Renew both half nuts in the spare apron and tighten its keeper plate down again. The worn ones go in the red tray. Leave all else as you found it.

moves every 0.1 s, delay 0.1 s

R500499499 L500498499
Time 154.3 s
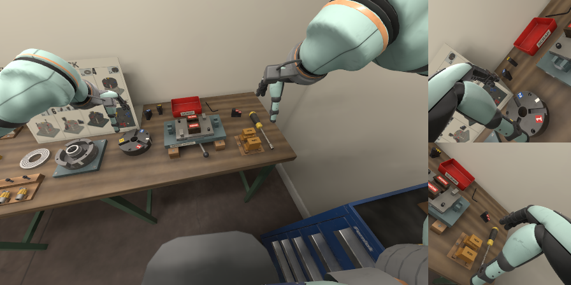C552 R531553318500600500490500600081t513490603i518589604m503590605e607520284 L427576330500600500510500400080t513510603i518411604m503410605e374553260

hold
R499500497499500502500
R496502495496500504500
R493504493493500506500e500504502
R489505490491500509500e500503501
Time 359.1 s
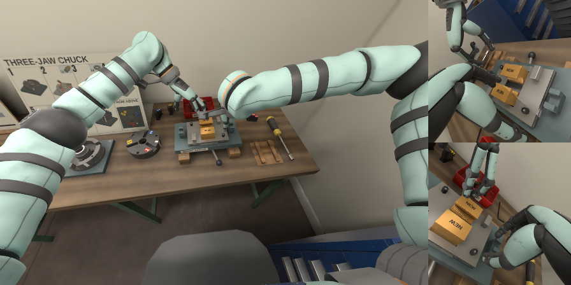C554 R508585330500600500498500600018t513518605i513561605m506537563e582525301 L477585344500600500405500532080t512510603i520414605m505412605e419555293

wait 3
Rt500498501i500503501m499500502
Rt500491501i501511501m499502515
Rt500481501i502520501m498514532
Rt500475498i505523498m499540539
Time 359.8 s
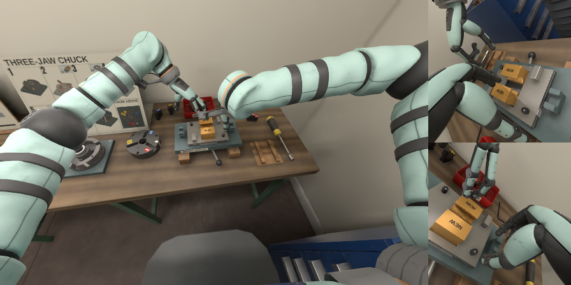C554 R508585330500600500498500600026t513513606i513567607m505536571e582525301 L477585344500600500405500532080t512510603i520414605m505411605e419555293

Rt500479497i505518497m501550528
Rt500488497i505509498m502537512
Rm502522501
hold
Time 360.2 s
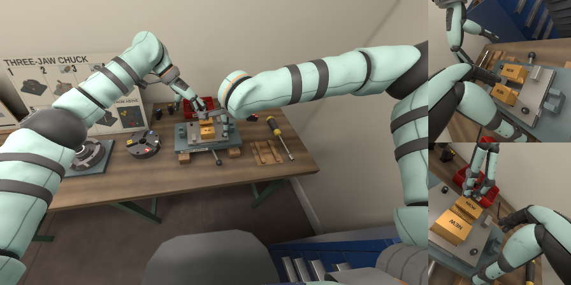C554 R508585330500600500498500600081t513491604i519587605m505583606e582525301 L477585344500600500405500532080t512510603i520414605m505411605e419555293

hold
hold
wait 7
R501489500t500509501i500493501m500495500 L499488498t500491501i500503500m500505500
R503480501500501500500t500515501i500488501m500490500 L498480497500499500500t500486501i500508500m500511500
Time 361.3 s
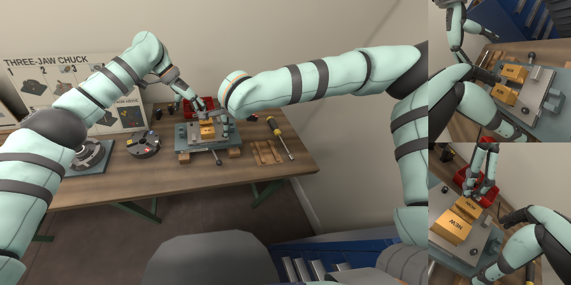C554 R508585330500600500498500600081t513490603i520589604m506590605e582525301 L477585344500600500405500532080t512510603i520414605m505411605e419555293

R511483504500507500500t500516501i500486501m500488500 L494482494500493500500t500485501i500509500m500513500
R519490508500514500500t500506500i500489500m500488500 L489487490500487500500t500488500m500513500
R523495512500517499500t500505500i500496500m500495500 L485492488500484500500t500495500i500507499m500512500
R525498514500518499500i500497500m500495500 L484495487500482500500t500495500i500508499m500505500
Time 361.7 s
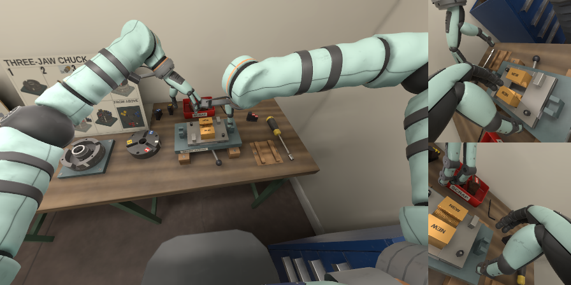C554 R513579333499600500508500600059t513505604i520575606m506578605e584521299 L475578342500600500402500522059t513495605i520424606m505423605e413552291

R526499514500518500500t500505500i501500500m500499500 L484495487500482500500i500503500m500504500
R527499514501518500500t500508500i500498500m500497500 L484495486499483500500t500499500m501500500
R528498513501518499500t500501500i500501500m500499500 L484495486499482499500t500495500i500501500m500503500
R527498513500518500500t500498500i500499500m500498500 L485495486500482499500t500499500m500501500
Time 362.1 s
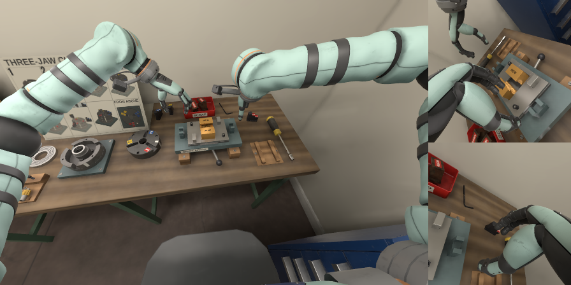C554 R525579340500600500536500593052t513509604i520572606m505574605e587519297 L468577336499600500400499494049t513491605i520429606m505430605e399552284

R527499514500518500500 L485495486500483500500t500497500i500501500m500502500
R527499513500518499500 L484495486500483500500t500501500i500501500m500501500
R526499513500518499500 L484495487499482500500m501500500
R526498514501518500500 L484495487499482500500m500499500
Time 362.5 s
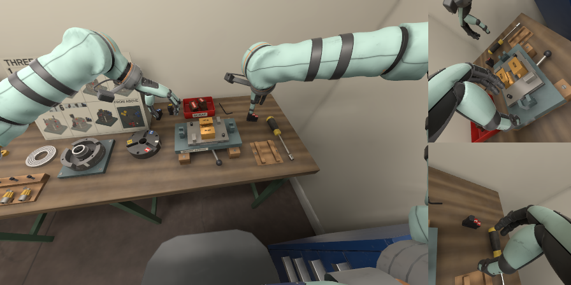C554 R537579346500600500560500580052t513507604i520572606m505572605e589518295 L461575330500600501406500467045t513489605i520430605m505432605e388550276

R527498514501518500500 L484495486500482500500
R528499513500518499500 L485495486500483500500
R527499513500518499500 L485495487500483500500
R526499514501518500500 L486495488500484500500
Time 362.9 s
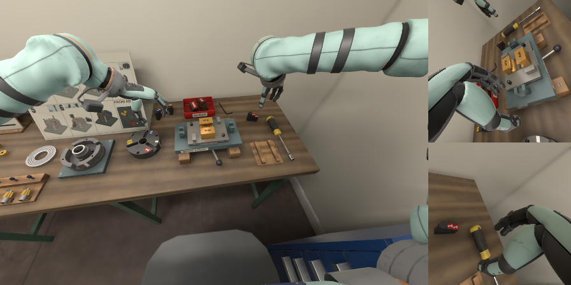C554 R549579353500600500580500560052t513507604i520572606m505572605e589517295 L453573325500600500418500442046t513490605i520431605m505431605e379546266

R525500513501518500500 L489496490499487500500
R524502511500518499500 L492497493499491500500
R521507510500518499500 L495498495500495500500m500501500
R517513509501516500500 L498498497500497500500
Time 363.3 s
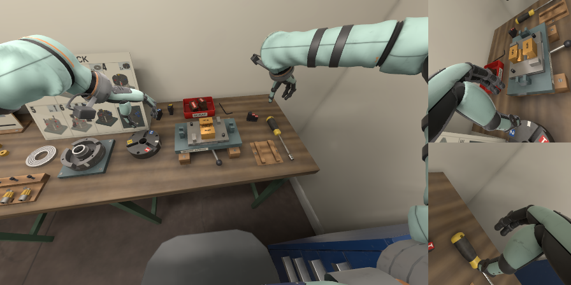C554 R560580359500600500594500535052t513507604i520572606m505572605e587518297 L448572321500600500432500427046t513490605i520431605m505431605e375542260

R515527507501510500500
R513541505 L500498499
R508544503
R503539500
